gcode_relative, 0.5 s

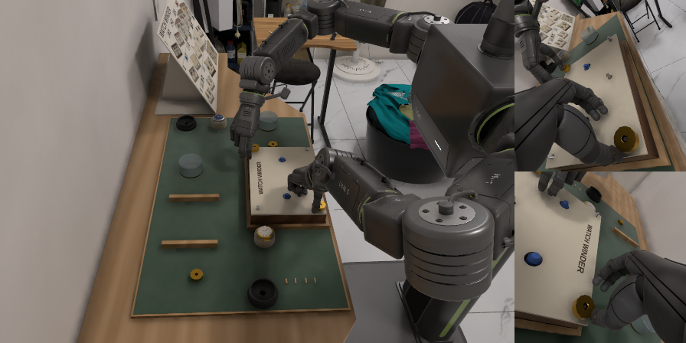R 506 -126 888, 0 0 -100, 34 94 0, 28, tips 5 22 103, 21 61 105, 5 62 105, -9 34 56, -18 33 50. L 382 51 886, -1 0 -100, -34 94 0, 44, tips 12 -5 105, 20 -62 105, 5 -62 105, -8 -34 55, -18 -32 50. Base. Camera 552 684 1539, -6 -74 -67, -100 6 3

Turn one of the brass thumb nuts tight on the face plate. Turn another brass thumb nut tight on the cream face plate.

T1 G91 G1 X1.6 Y-18.6 Z1.2 A0.0 B0.0 C0.0 S36.0
T1 M100 (thumb) 3.9 1.6 -0.1
T2 G91 G1 X-32.3 Y2.1 Z0.4 A0.0 B0.0 C0.0 S33.7
T2 M100 (thumb) 4.4 -8.0 -0.2
M100 (base) 0.1 -0.1 -0.1
